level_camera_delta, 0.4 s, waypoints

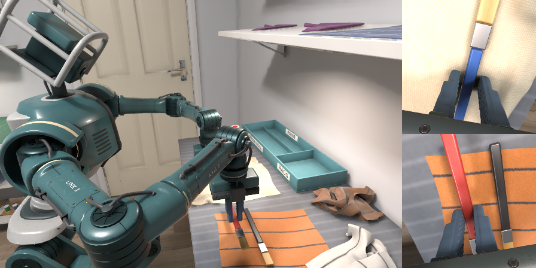R 53 446 518, 1 100 1, 99 -1 13, 13. L 4 482 759, 0 100 0, -99 0 -14, 24. Base. Camera 498, -3 39 92, 100 7 0

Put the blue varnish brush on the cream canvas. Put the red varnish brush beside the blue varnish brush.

R500500500500500500497 L500468502500500500500 B500500500
